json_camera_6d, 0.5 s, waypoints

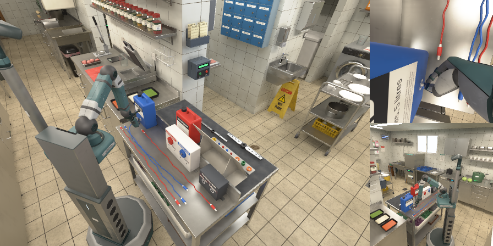R -396 -21 1706, 5 -23 97, 16 96 22, 0, tips 17 40 122, 19 52 124, 7 45 62. Base. Camera 1138, 1 -77 -64
{"arm": {"position": [-0.396, -0.021, 1.706], "rotation": [0.986, -0.139, -0.089, 0.155, 0.962, 0.224], "gripper": 0.000, "thumb": [0.017, 0.040, 0.122], "index": [0.019, 0.052, 0.124], "middle": [0.007, 0.045, 0.062]}, "base": [0.000, 0.000, 0.000]}

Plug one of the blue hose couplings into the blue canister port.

{"arm": {"position": [-0.400, -0.020, 1.707], "rotation": [0.986, -0.139, -0.089, 0.156, 0.962, 0.223], "gripper": 0.000, "thumb": [0.016, 0.039, 0.122], "index": [0.017, 0.051, 0.124], "middle": [0.007, 0.044, 0.066]}, "base": [0.000, 0.000, 0.001]}
